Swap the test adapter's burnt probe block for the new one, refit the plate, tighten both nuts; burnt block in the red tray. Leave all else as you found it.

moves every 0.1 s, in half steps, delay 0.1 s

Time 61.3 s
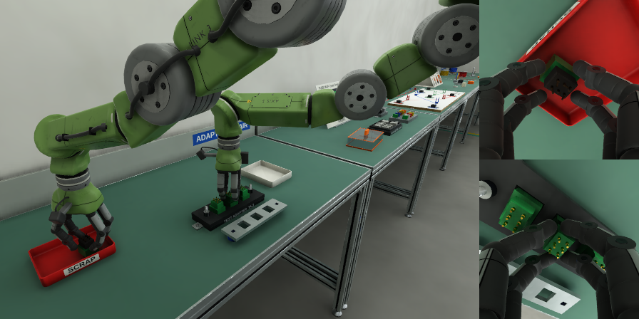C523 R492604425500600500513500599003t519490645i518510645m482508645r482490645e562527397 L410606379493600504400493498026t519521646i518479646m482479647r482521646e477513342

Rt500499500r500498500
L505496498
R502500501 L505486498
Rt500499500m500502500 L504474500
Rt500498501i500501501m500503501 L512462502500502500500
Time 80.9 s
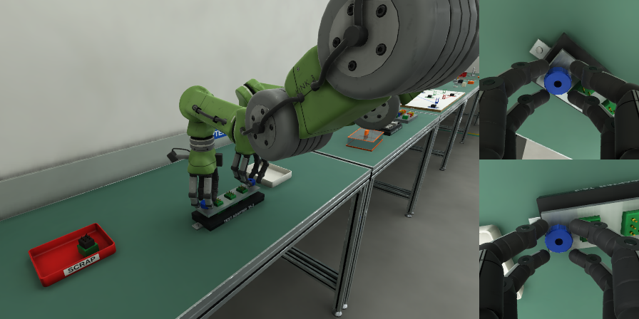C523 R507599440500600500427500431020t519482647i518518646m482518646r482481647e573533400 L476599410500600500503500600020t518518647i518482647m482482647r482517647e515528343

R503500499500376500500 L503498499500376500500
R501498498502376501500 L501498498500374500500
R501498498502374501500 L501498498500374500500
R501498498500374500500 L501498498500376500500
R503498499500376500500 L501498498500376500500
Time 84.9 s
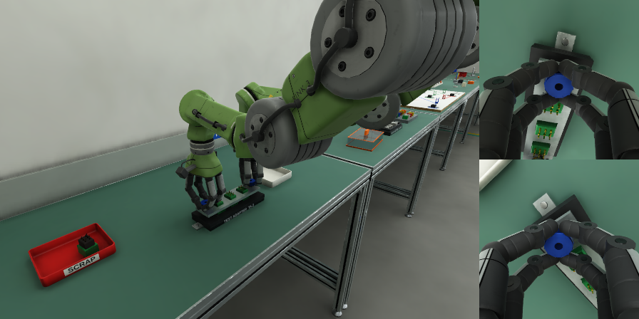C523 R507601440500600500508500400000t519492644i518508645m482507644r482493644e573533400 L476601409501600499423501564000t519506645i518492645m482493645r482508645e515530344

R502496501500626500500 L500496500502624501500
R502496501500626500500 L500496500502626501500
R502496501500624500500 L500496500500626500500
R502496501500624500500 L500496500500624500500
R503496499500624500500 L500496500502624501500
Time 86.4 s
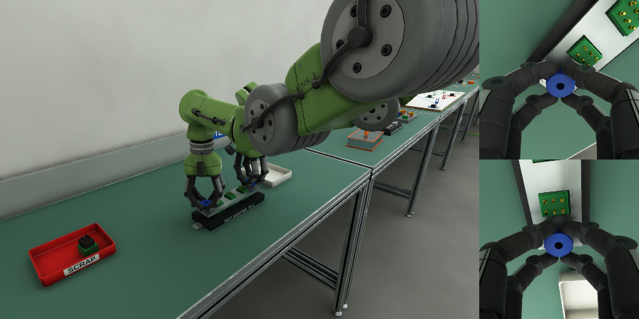C523 R507600440500600500433500574007t519488645i518511645m482510645r482489645e573534400 L475600409500600500600500498005t519512645i518490645m482490645r482511646e515526344

R503494497500390500500t500496501i500504501m500505501r500495501 L505494498500390500500t500503501i500496501m500495501r500506501
R503498499501378498500t500500501i500501500m500501500r500499500 L501500496500378500500m500499500r500502500
R500498500500376500500t500501500 L501500498500376500500r500499500
R501500498500376500500 L501498498500376500500t500499499
R501500498502374501500 L503498499500374500500m500501500
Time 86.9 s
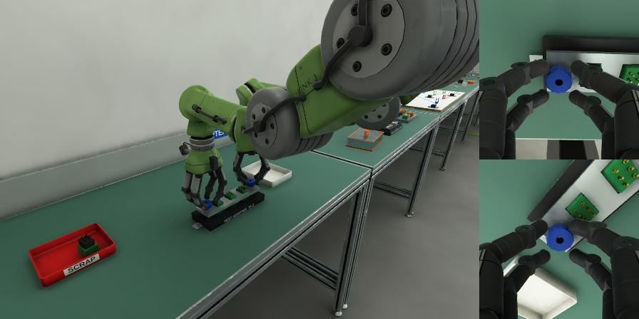C523 R507599440500600500400500502021t518481647i518518647m482519647r482482647e573533400 L476598409500600500571500570021t518518647i518482647m482481647r482519647e515527343

R503500497502374501500 L503500497500374500500
R503498497500376500500 L503498499500376500500
R503498499500376500500 L501498498500376500500
R500498500500376500500 L501498498500376500500
R501500498500376500500 L501500498500374500500
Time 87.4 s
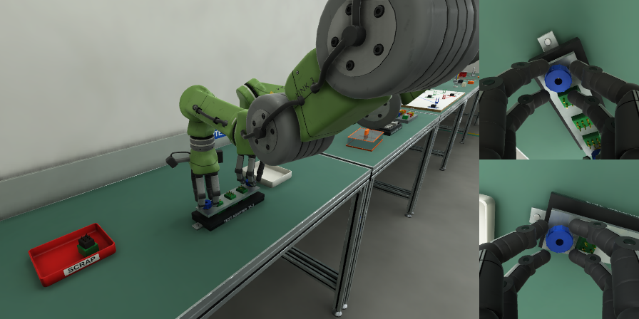C523 R507599440499600500463500407020t518482647i518518647m482518647r482482647e573533400 L476598409500600500459500591020t518518646i518482647m482482647r482518647e515529343

R501498498502376501500e497502501 L501500498500376500500
R503498499502376501500 L501498498500376500500
R503496499502374501500 L503498499500376500500
R503496499500374500500 L503496499500376500500
R501500498500374500500 L503498499500374500500
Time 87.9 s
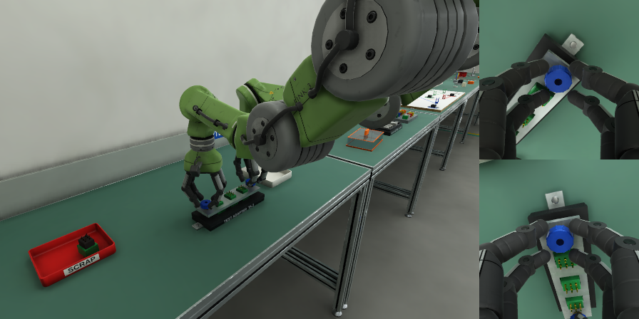C523 R507599440499600500566500425020t518482647i518518647m482518647r482482647e573532400 L476598409500600500400500505020t518518646i518482647m482482647r482518647e515531343

R501500498500376500500 L501498498500374500500
R501498498502376501500 L501500498500376500500
R503498499502376501500 L501498498501376498500
R503498499500376500500 L501498498502376501500
R503498499500376500500 L501498498500376500500
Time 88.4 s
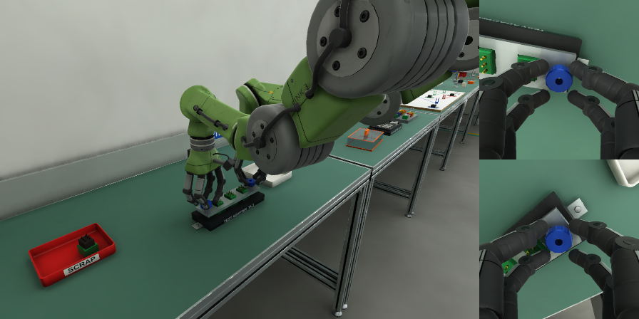C523 R507599440500600500597500525020t518482647i518518647m482518647r482482647e573531400 L476598409500600500451500413020t518518646i518482647m482482647r482518647e515532343

R501498498500376500500 L503500499500376500500
R501502498500376500500 L503502499500374500500
R501506498500378500500t500503500i500497500m500497500r500503500 L503506499502378501500t500498500i500503500m500503500r500497500
R503510499499400502500t500506500i500495500m500494500r500505500 L501508498502400501500t500496500i500505500m500505500r500495500
R503510499499428502500i500495500r500505500 L501510498500428500500t500496500i500505500m500505500r500495500
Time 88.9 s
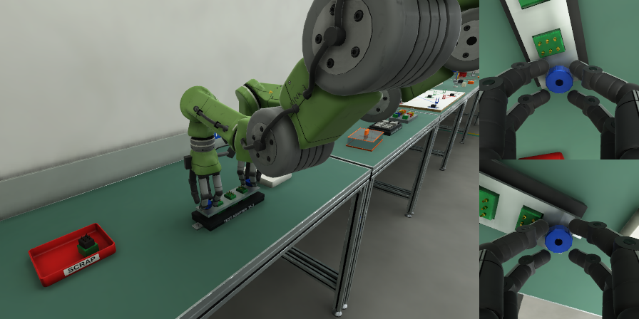C523 R507599440500600500533500595020t518482647i518518647m482518647r482482647e573529400 L476599409500600500546500411020t518518646i518482647m482482647r482518647e516534343

R503506499502460501500t500505500i500495500m500494500r500505500 L501506498500460500500t500496500i500505500m500505500r500495500
Rt500502499i500497499m500497499r500503499 Lt500496500i500505500m500504500r500496500
R501500498500498500500t500508497i500489496m500489496r500510496 Lt500498499i500504498m500504498r500496498
Rt500509496i500488495m500489495r500511495 Lt500494497i500509495m500510495r500490495
Rt500507497i500490496m500491496r500509496 Lt500490495i500515492m500515492r500485492
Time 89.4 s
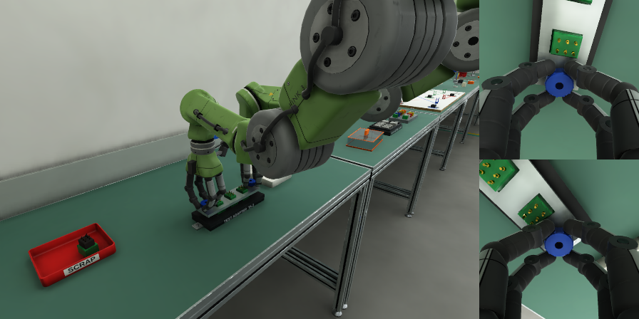C523 R507601440500600500488500599007t518489646i518511646m482510646r482489646e573529400 L476601409500600500580500440007t518512647i518489647m482489647r482511647e515534343

Rt500507497i500490496m500490496r500509496 Lt500492497i500512495m500512495r500488495
Rt500508496i500489495m500489495r500511495 Lm500510496
R503496499t500508497 L503494499t500495498i500510496
R504496500 L502494501m500509496
L502494501
Ri500488495m500489495r500511495 Lt499494497i500512494m500511495r500488494
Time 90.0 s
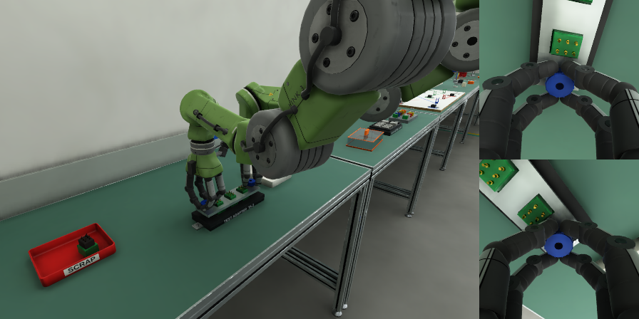C523 R507601440500600500488500599001t519492645i518509645m482507645r482491645e573529400 L476601409500600500580500440002t519509645i518491645m482493645r482509645e516534343

Rt499509496i500486494m500487494r500513494 Lt499492496i500513493m500513494r500486493
Rt499510495i500485493m500485493r500515493 Lt499491496i500515493m500514493r500484492
R503496499500514500500t499511494i500484492m500485492r500516492 L503494499500512500500i500515493
R503496499500536500500 L503494499500536500500
R503496499500568500500t499511495r500515493 L503494499500568500500
R503496499500598500500t499506497i500490495m500491496r500510496 L503494499502598501500
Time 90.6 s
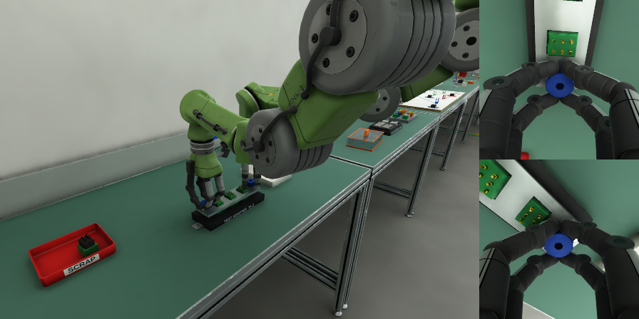C523 R507601440500600499499501600000t519492645i518508645m482506645r482492645e573529400 L476601409500600500573500432000t519508645i518492645m482494644r482509645e515534343

R503496499500616500500t499507497i500489495m500490495 L503494499502616501500
R503496499500622500500t499509496i500487494m500488494r500513494 L503494499500624500500
R503496499500624500500t499511495i500485493m500486493r500515493 L503494499499626502500
R503496499500626500500i500485492m500485492r500516492 L503494499499626502500
R503496499500626500500 L503494499500624500500
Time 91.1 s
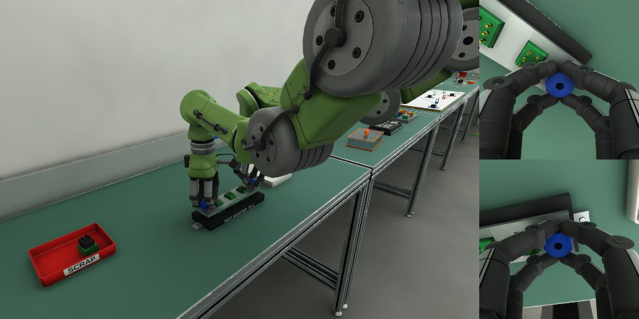C523 R507601440500600499588501547000t519492645i518507645m482507645r482492645e573531400 L476601409500600500472500404000t519508645i518492645m482494644r482509645e516533343

R503496499500624500500 L501494498500624500500
R502496501500624500500 L501494498500624500500
R502496501500624500500 L501494498499626502500
R502496501500624500500 L501494498499626502500
R504496501500626500500 L500494500499626502500
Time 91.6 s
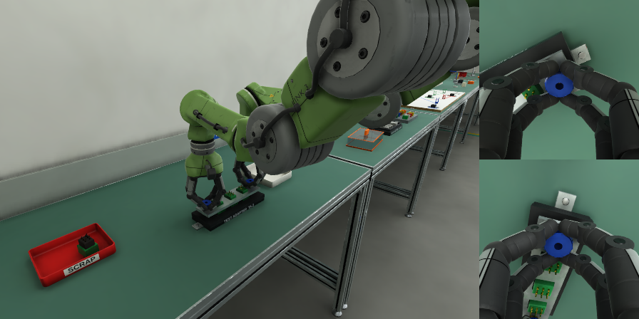C523 R507601440499600500582500443000t519492645i518507645m482507645r482492645e574532400 L476601409500600500402500481000t519508645i518492645m482493645r482508645e516532343

R504496501500626500500 L500494500500624500500
R504496501498624499500 L500494500500624500500
R504496501498624499500 L500494500499626502500e497488503
R504496501500624500500 L500494500501626503500
R504496500500626500500 L500494500502626501500
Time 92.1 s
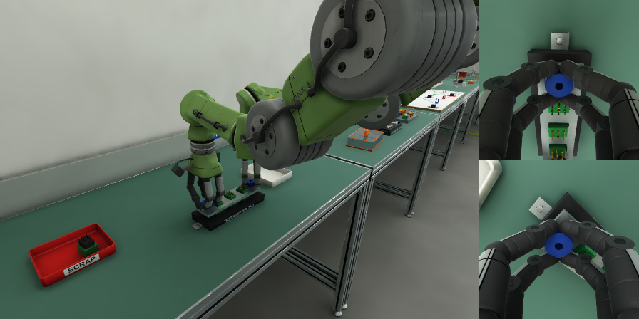C523 R507601440499600500486499401000t519493645i518508645m482507645r482493645e574533400 L476601409500600500439500579000t519508645i518492645m482493645r482508645e515531343

R504496500500626500500 L500494500500624500500
R504496500498626499500 L500494500499624502500
R504496500498624499500 L500494500502626501500
R504496500500624500500 L500494500502626501500
R504496500500624500500i500484492m500484492r500514493 L502494501500624500500
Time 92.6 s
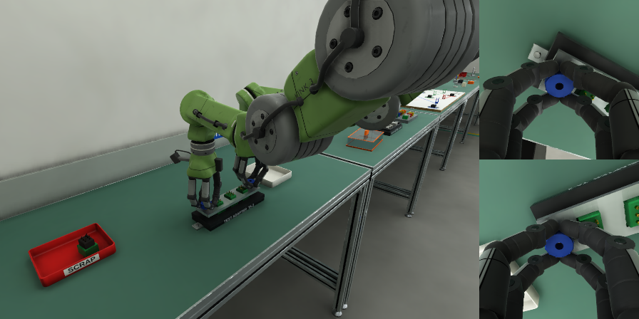C523 R507601440500600500409499458000t519493645i518508645m482507645r482493645e573533400 L476601409500600500533500594000t519508645i518492645m482493645r482508645e515529343

R504496500500624500500 L502494501499624502500
R504496500500624500500 L502494501500626500500
R504496500500612500500 L502494501502612501500
R504496500499588502500 L502494501502588501500
R504494500499558502500t499508496i500487494m500487494r500512494 L502492501500556500500t500494496i500513493m500512494r500487493
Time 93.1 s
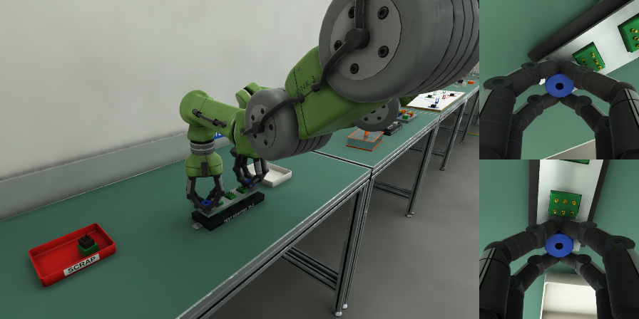C523 R507601440500600500424500565000t519493645i518508645m482507645r482493645e573534400 L476601409500600500600500509000t519508645i518492645m482494644r482508645e515527343

R504492500500526500500t499501499i500495498m500496498r500503498 L502490501500526500500t500500499i500504497m500503498r500495497
R503488499500494500500t499493501i500505501m500507501r500493501 L502488501500494500500t500507501i500494500m500493501r500505500
R503484499500464500500t499491501i500509501m500510501r500490501 L504482501502464501500t499509502i500491501m500489502r500508501
R504484500500432500500t499491501i500509501m500511501r500490501 L504482500500432500500t499508502i500490502m500489502r500509501
R505490498500402500500t500493500m500508501r500492501 L505490498500402500500i500494502m500491502r500507501
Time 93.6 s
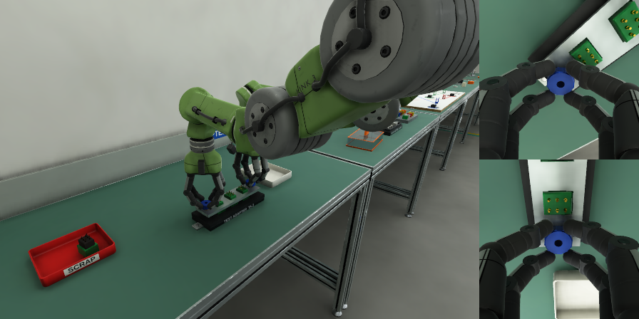C523 R507600440500600500429500570010t518487646i518512646m482512646r482488646e574534400 L475600410500600501600500502010t519514646i518488645m482488645r482513646e515527343

R503496499500382500500t500498500i500503500m500503501r500497501 L501498496498382499500t500501501m500497501r500503501
R500500500500376500500i500501500r500500501 L501500498500376500500r500500501
R500500500500376500500t500502500i500499500m500499500 L500500500500376500500t500499500m500502500r500498500
R501498498500376500500 L503500499500376500500
R501498496502376501500 L501496498500376500500
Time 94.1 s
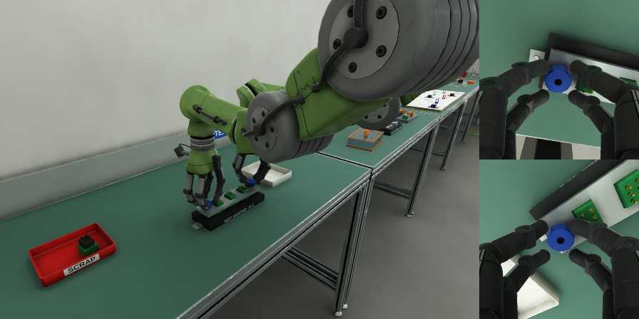C523 R507599441500600499405499470020t518482646i518518647m482518647r482482647e574533400 L476598410500600500545500589020t518518647i518482647m482482647r482518647e515528343

R503498497502374501500 L504498495500374500500
R503498499502374501500 L501498498500374500500
R503498499500376500500 L503500499500376500500
R500498500500376500500 L501498498500376500500
R500498500500376500500 L501498498500376500500
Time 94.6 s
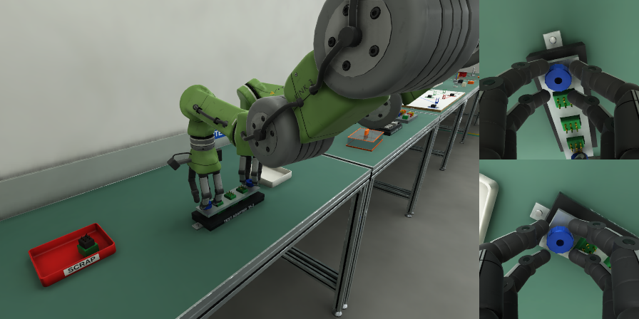C523 R508599440500600500484499401018t518483646i518517647m482518647r482482647e574532400 L476598409500600500440500580019t518517647i518482647m482483647r482517647e515530343

R501498498502374501500 L501498498500376500500
R501498496502376501500 L503498499502376501500
R501498496502376501500e497500501 L503498499502376501500
R503498499500376500500 L503500499500374500500
R503498499500374500500 L501498498500374500500
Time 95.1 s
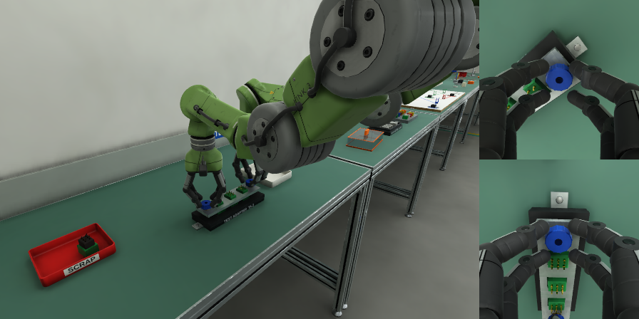C523 R507599440500600500581500441018t518483646i518517647m482518647r482482647e574532400 L476598410499600501401500483019t518517647i518482647m482483647r482517647e516532343

R501498498500374500500 L501498498500376500500
R501500498502376501500 L500498500501376498500
R500498500502376501500 L501498498501376498500
R503498499500376500500 L501498498500374500500
R503498499500374500500 L503498499500374500500
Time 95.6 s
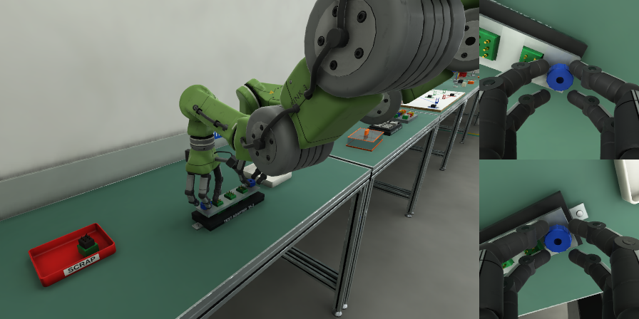C523 R507599440500600500593500536018t518483646i518517647m482518647r482482647e573530400 L476598410500600500460500408019t518517647i518482647m482483647r482517647e515533343

R503502499500374500500 L503500499502376501500
R501504498500376500500 L501504498502376501500
R501506498499390502500t500504500i500495500m500495500r500506499 L501508498500388500500t500494500i500506500m500506500r500495500
R503510499499412502500 L501510498500412500500
R502508501502444501500t500504500i500495500m500495500r500506500 L503508499500444500500t500494500m500506500r500495500
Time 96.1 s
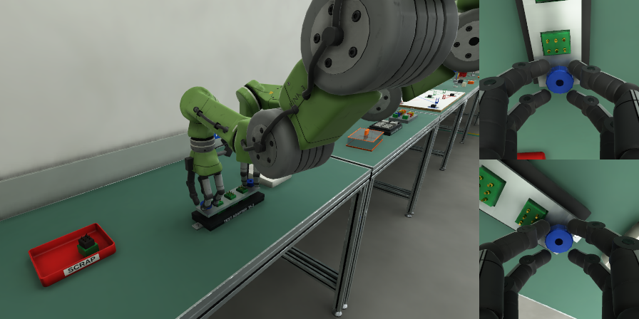C523 R508600440500600499506501600015t518485646i518515647m482516647r482484647e573529400 L476599410500600500568500426014t518515647i518484647m482485647r482516647e515534343

R501504498502474501500i500495500m500495500r500505500 L503504499500474500500t500498499m500502499
Rt500502499i500496498m500496498r500503498 Lt500495497i500507497m500508496r500493497
R503498499t500505498i500491496m500492496r500508496 Lt500492496i500512495m500513494r500488495
Rt500505498i500491496m500492496 Lt500491496i500512494m500514494r500487494
Rt500506498i500490496m500492497r500508497 Li500511495
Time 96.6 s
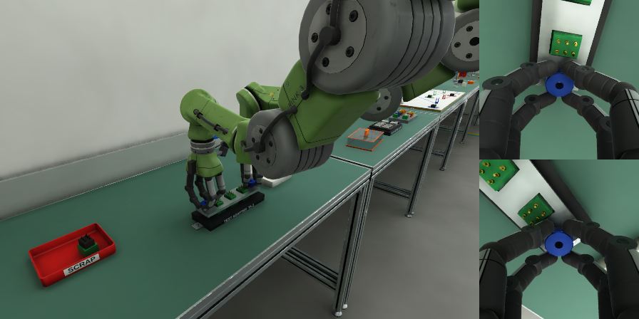C523 R507601440499600500488500599007t518488646i518511646m482509645r482491645e573529400 L476601409500600500579500439001t519509645i518491645m482491645r482511646e515534343

R503498499500504500500t500507497i500489495m500493497r500508497 L501496498502504501500
R503498499500524500500 L501496498502524501500
R503496499500550500500t500508497i500488495m500492497r500509497 L503496499500550500500
R503496499500584500500t500509497i500488495m500491497r500509496 L503496499500584500500
R503498499500608500500t500510496i500486494m500489496r500511495 L503496499500608500500
